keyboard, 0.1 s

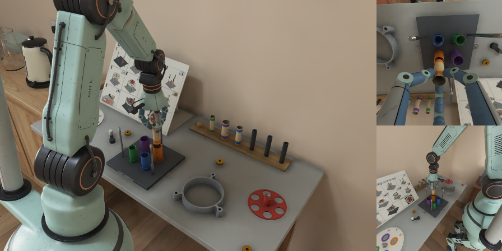R -105 684 921, 2 100 1, -35 0 94, 21, tips 0 -18 146, 15 9 146, -18 10 146. Base. Camera 847, 1 59 80, 100 -1 0

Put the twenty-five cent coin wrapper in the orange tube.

> f1 x15
